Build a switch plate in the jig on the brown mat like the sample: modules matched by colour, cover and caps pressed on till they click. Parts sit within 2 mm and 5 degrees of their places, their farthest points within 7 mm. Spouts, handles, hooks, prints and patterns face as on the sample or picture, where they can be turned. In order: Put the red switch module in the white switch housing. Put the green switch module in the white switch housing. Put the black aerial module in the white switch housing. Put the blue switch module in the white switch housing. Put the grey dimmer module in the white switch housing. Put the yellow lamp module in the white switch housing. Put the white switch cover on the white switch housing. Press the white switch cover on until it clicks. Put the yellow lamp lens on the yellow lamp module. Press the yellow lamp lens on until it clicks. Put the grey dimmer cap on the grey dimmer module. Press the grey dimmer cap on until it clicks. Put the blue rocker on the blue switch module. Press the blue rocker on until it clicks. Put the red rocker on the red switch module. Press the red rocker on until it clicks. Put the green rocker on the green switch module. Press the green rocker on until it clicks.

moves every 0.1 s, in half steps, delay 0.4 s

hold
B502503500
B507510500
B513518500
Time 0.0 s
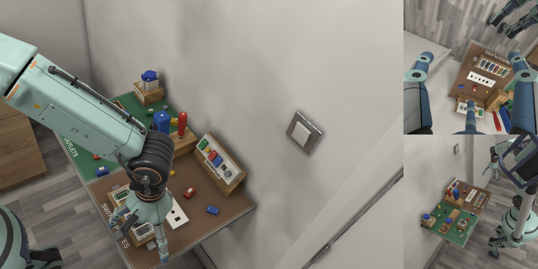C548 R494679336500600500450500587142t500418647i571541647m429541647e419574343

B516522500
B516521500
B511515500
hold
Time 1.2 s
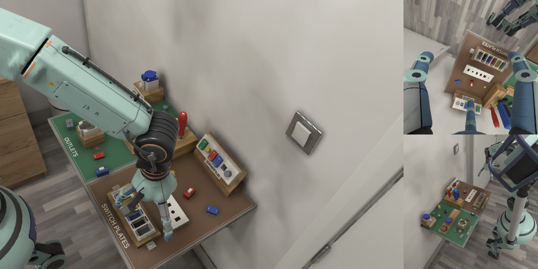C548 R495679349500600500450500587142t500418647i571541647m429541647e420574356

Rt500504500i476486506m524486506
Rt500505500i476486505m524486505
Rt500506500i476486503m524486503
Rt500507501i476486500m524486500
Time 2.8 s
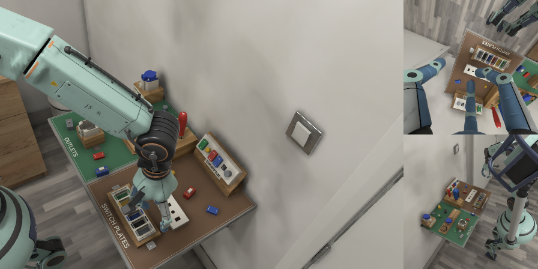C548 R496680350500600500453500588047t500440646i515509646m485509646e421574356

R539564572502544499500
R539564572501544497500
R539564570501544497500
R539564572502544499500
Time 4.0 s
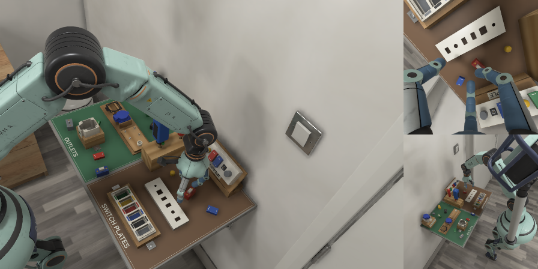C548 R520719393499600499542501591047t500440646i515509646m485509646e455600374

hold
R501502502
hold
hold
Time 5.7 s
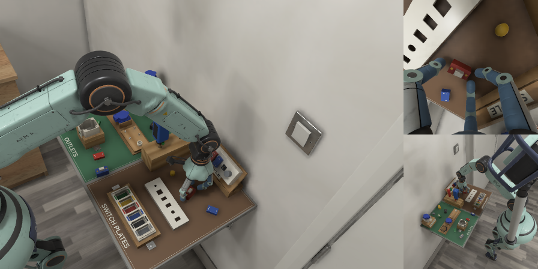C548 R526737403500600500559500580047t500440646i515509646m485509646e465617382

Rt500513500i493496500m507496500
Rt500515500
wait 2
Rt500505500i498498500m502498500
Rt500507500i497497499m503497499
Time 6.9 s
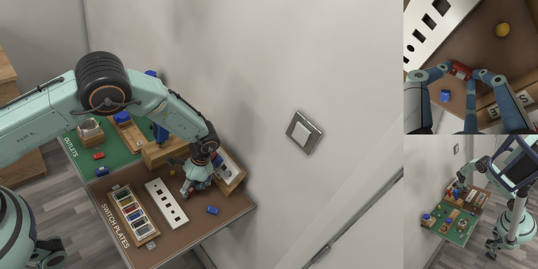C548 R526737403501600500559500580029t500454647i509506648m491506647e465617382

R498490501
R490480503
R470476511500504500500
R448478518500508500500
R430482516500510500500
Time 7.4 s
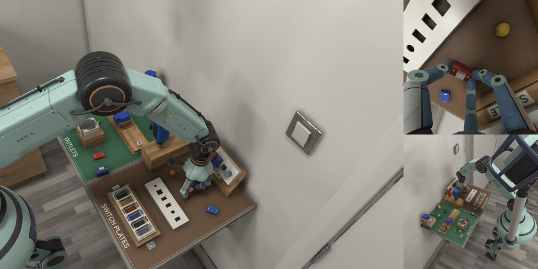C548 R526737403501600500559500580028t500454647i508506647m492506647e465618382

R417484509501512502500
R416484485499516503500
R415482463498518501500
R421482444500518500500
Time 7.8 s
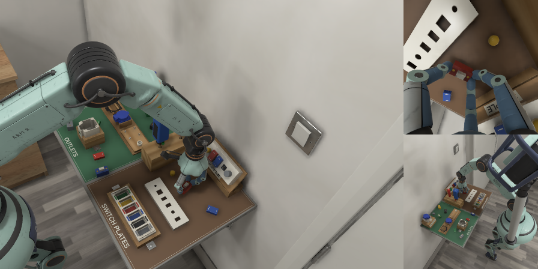C548 R518732406501600500563499578028t500454647i508506647m492506647e458608383

R429482433501516502500
R434484428499516503500
R443488433499516503500
R451496444500512500500
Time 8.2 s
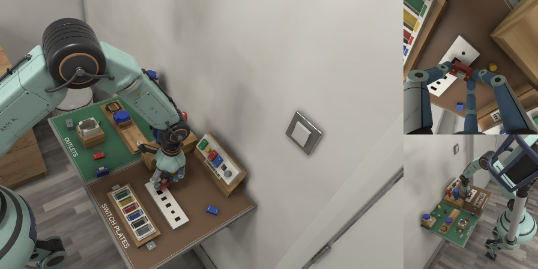C548 R499729401501600500571500570028t500454647i508506647m492506647e449597380

R462502457500510500500
R477508473
R492512488
R498510496498500501500
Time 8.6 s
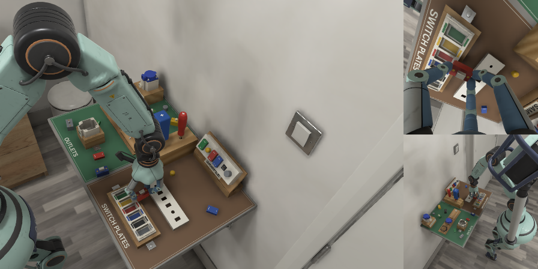C548 R487726388500600500579500562028t500454647i508506647m492506647e444590374

hold
hold
hold
hold
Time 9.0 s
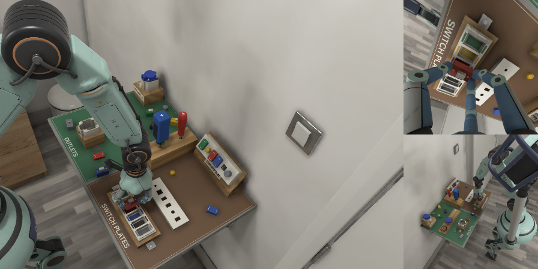C548 R481728382500600500581499558028t500454647i508506647m492506647e443589371

R500504500
R500508500
R499510498499500503500
R499510498
R500506500
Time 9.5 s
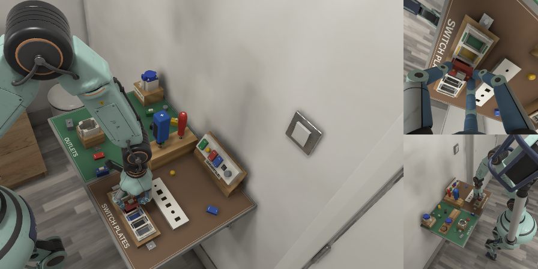C548 R481728382500600500581500558028t500454647i508506647m492506647e443589372

R500504500
R500506500
R500508500
R500508500
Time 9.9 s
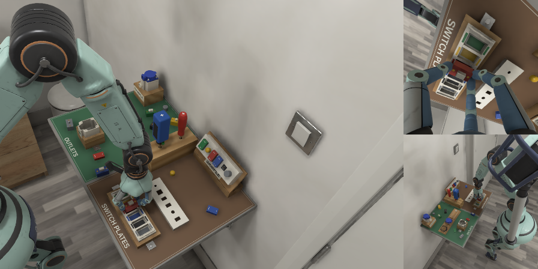C548 R481730381499600499581501558028t500454647i508506647m492506647e445590372

R498508501
R498508501
R500506500
hold
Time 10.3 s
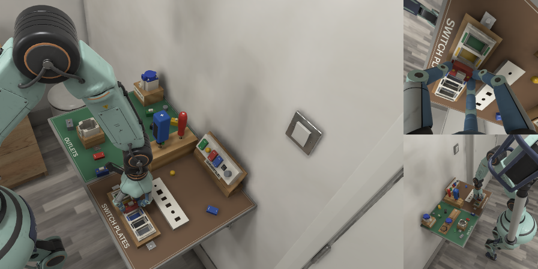C548 R481731381499600499581501558028t500454647i508506647m492506647e445591372

hold
R500500500
hold
hold
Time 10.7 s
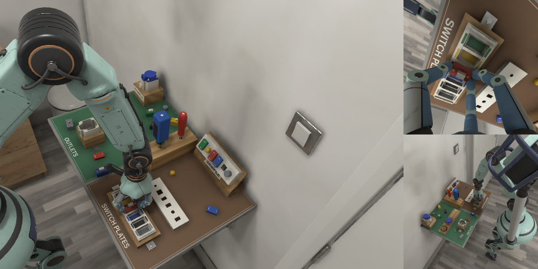C548 R481733381499600499581501558028t500454647i508506647m492506647e447592373

Rt500480499i508505500m492505500
Rt500467496i510506499m490506499
Rt500466494
Rt500488498i505503500m495503500
Rt500509502i500499501m500499501
Rt500516504i498498501m502498501
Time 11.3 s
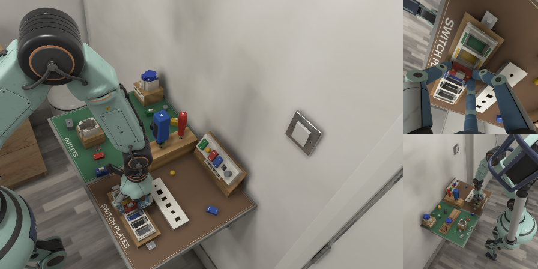C548 R481733381499600499581501558044t500439647i512508646m488508646e447592373

Rt500513502
Rt500507501m502499500
hold
hold
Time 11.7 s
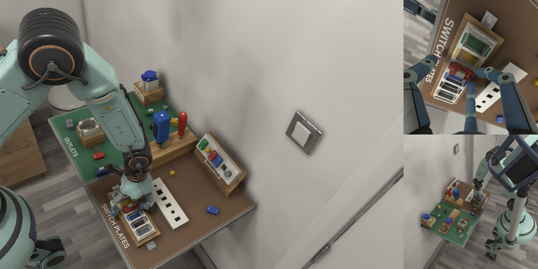C548 R481733381499600499581501558054t500433646i517510647m483510647e447592373

R500486500
R499470503
R493460517500502500500
R484456535500504500500
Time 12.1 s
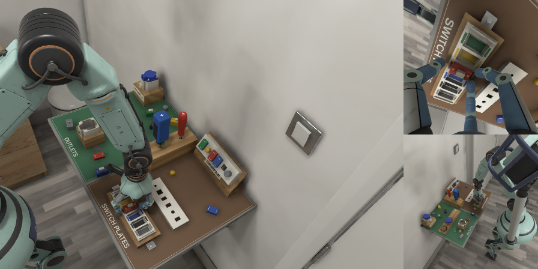C548 R481733381499600499581501558047t500440647i515509647m485509647e447592373

R474462563500504500500
R467474585500506500500
R464484595500508500500
R462492596501508502500
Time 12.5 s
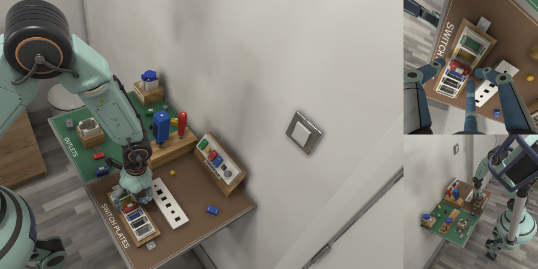C548 R480725385500600500582501557047t500440647i515509647m485509647e440587373

R463496598503508501500
R466500599502508499500
R474502601500508500500
R482502604501508502500
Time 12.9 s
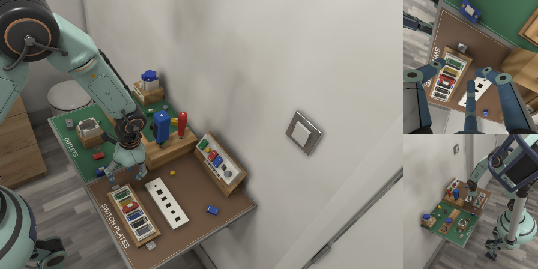C548 R472721405500600499585501553047t500440647i515509647m485509647e433585380

R492502601503508501500
R501500606502508499500
R511500605502508499500
R521502602503508501500
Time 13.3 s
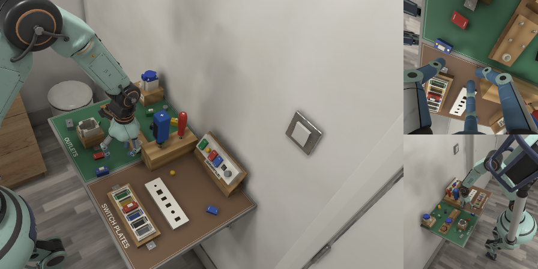C548 R466721427500600499588501547047t500440647i515509647m485509647e431589391

R532502601503510501500
R538502595502508499500
R543502592502508499500
R548504592502508499500
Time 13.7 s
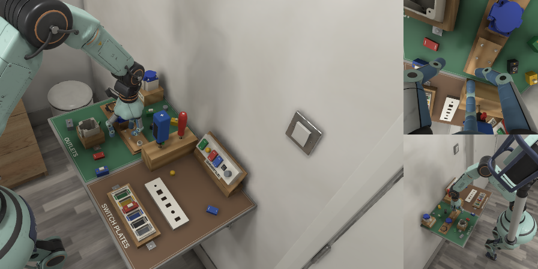C548 R468721448500600499591500542047t500440647i515509647m485509647e432594399

R550510591502508499500
R549518590502508499500
R540526574502506499500
R531534556502504499500
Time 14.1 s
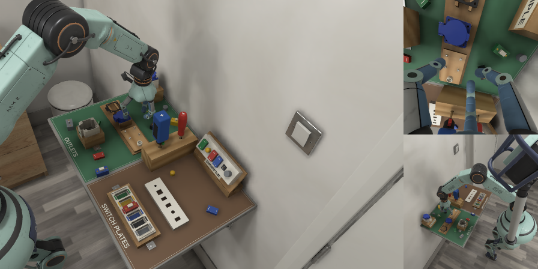C548 R478721471499600499594501535047t500440647i515509647m485509647e437611413

R517530532
R507524514
hold
R503504501
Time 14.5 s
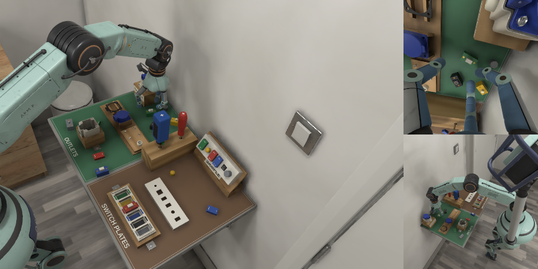C548 R487727488499600499595501531047t500440647i515509647m485509647e441631422

hold
hold
hold
R498512496
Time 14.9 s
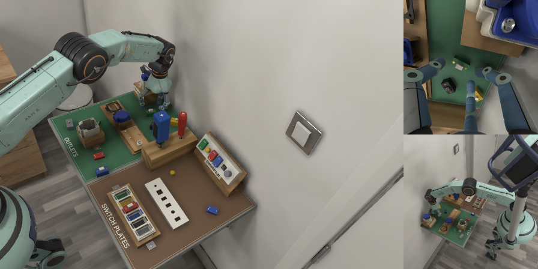C548 R488730489499600500595501531047t500440647i515509647m485509647e441635424

R497524495499502498500
R498528496
R500526500500500500500
R500520500
R500514500
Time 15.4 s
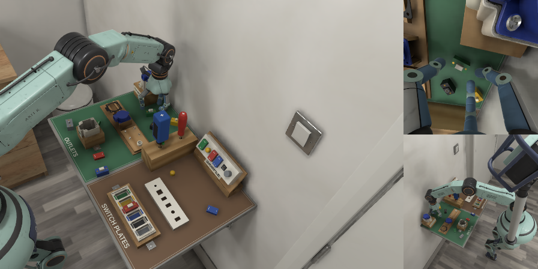C548 R488732489500600500595500530047t500440647i515509647m485509647e442636424

R500506500
hold
hold
R500500500t500513500i493496500m506496500
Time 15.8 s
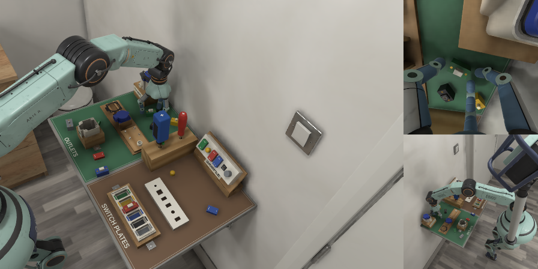C548 R487737489500600500595500530047t500440647i515509647m485509647e442639424

Rt500515500
hold
hold
Rt500505500i498498499m503498499
Rt500507499i497497498m504497498
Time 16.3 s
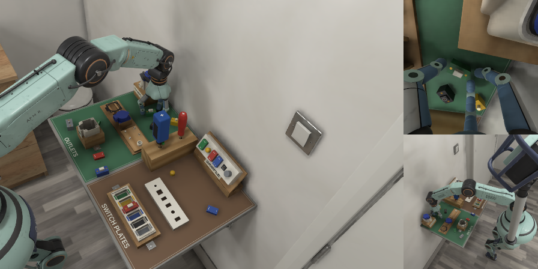C548 R487737489500600500595500530040t500446647i513508647m487507647e442639424

Rt500509499i496496497m505497498
Rt500510498m506496497
Rt500511498i495495496m506494497
Rt500512498i495494496m505493496
hold
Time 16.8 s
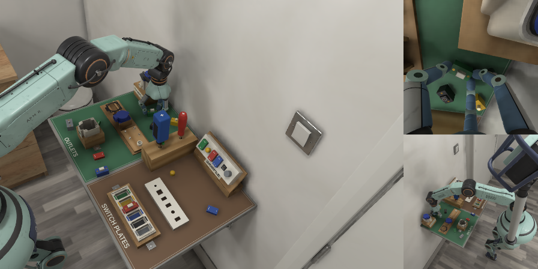C548 R487737489500600500595500530030t500453647i509506647m491506647e442639424

hold
R499486498
R497470495
R492456480500498500500
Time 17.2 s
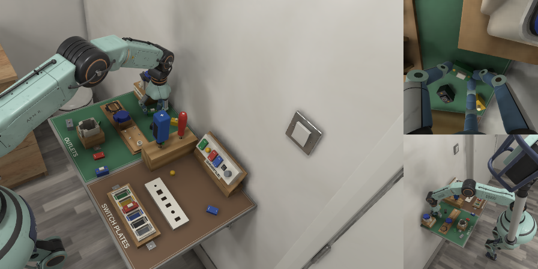C548 R487737489500600500595500530028t500455646i509506646m492506647e442639424

R485450458500496500500
R478454435500494500500
R470464416500492500500
R466478407498492501500
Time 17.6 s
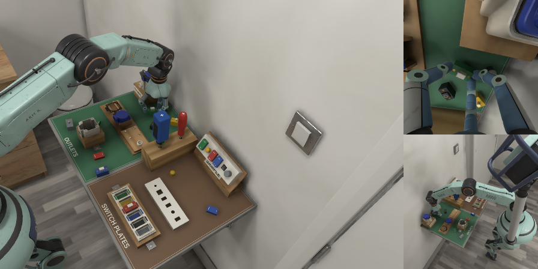C548 R487733488500600500595500530028t500455646i508506646m492506647e441632423

R464486404498490501500
R464492404498490501500
R464496404498492501500
R466498403498490501500
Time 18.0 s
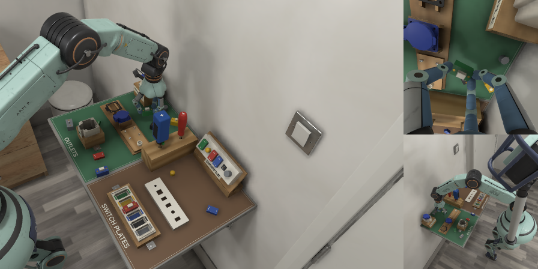C548 R481724473501600501594499535028t500455646i508506646m492506647e438612413

R470498403498490501500
R471500400499492503500
R476500402499492503500
R483500401498490501500
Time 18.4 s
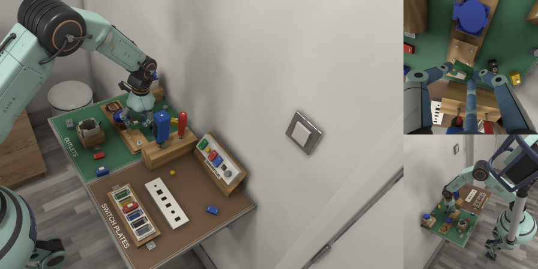C548 R474723454501600501591499541028t500455646i508506646m492506647e435601404

R489498400498490501500
R500498399498492501500
R512500401498492501500
R522504403498492501500
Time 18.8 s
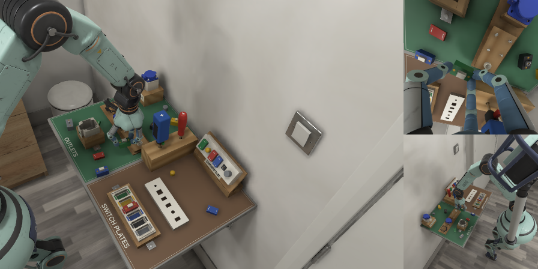C548 R467723430500600501588499548028t500455646i508506646m492506647e432590391

R528506411497492499500
R525516426497494499500
R518524448500496500500
R511526469
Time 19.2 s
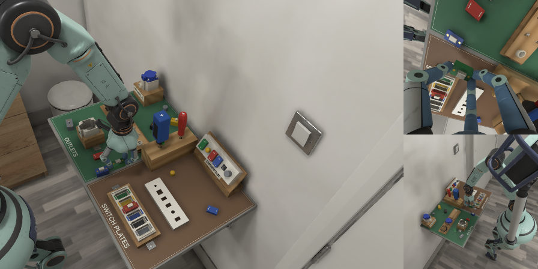C548 R468723408500600501584500554028t500455646i508506646m492506647e433585381

R505520488497498499500
R501512497
hold
hold
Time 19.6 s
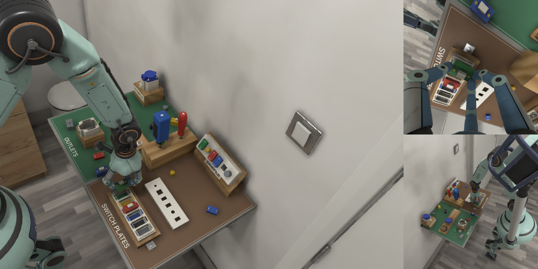C548 R472726394500600501582500557028t500455646i508506646m492506647e437586377

hold
hold
R498502501500502500500
R498506501497504499500
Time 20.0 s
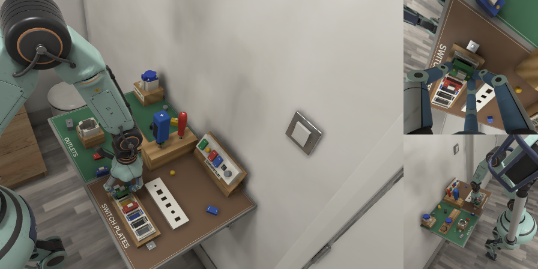C548 R473729392500600500581500558028t500455646i508506646m492506647e439588377

R501508502496502500500
R501508502
R500506500
R499506498
R499508498
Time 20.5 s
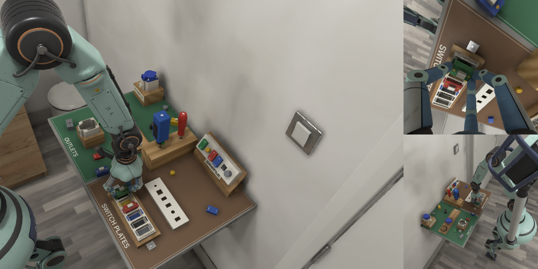C548 R473730392500600499582500557028t500455646i508506646m492506647e440588378

R500508500
R500508500
R500506500
R500504500500502500500
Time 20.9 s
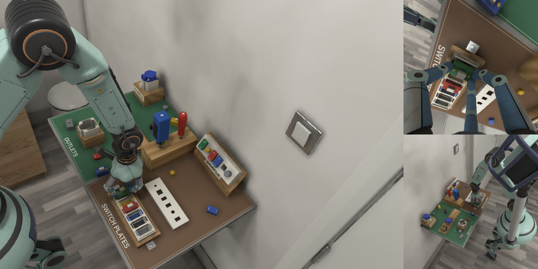C548 R473731393500600498582501557028t500455646i508506646m492506647e441590379

hold
R498502501
hold
hold
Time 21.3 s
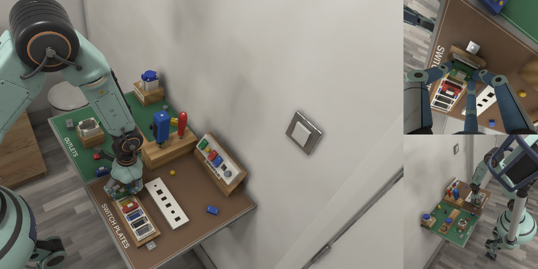C548 R473733392500600497582501557027t500455646i508506646m492506646e442591379

hold
Rt500480499i510506499m490506499
Rt500467496
Rt500466494i510506499m490506499
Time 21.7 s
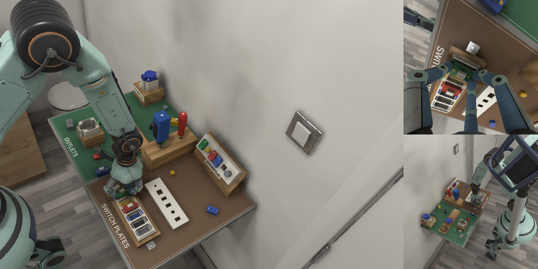C548 R473733392500600497583501556027t500455646i508506646m492506646e442591380

Rt500488498i508504501m494503501
Rt500509502i503501502m500500501
Rt500516504i498498501m502498501
Rt500513503i496497501m503497501
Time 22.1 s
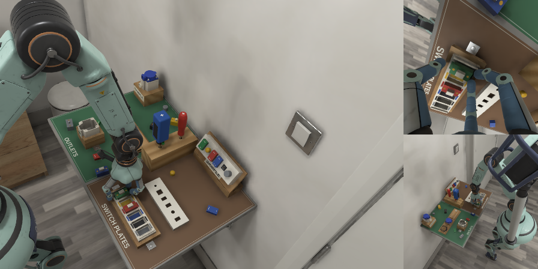C548 R473733393500600497583501556058t500427644i516511645m484511645e442591380

hold
Ri498498500
Ri497497500
Ri496496500
